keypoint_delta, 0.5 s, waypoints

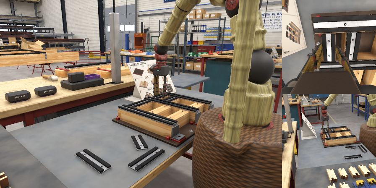R 119 340 1205, 0 100 0, 74 0 -67, 45. Base. Camera 436, 0 27 96, 100 0 0

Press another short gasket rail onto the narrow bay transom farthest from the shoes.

R499502501509500493492500509 B500500500
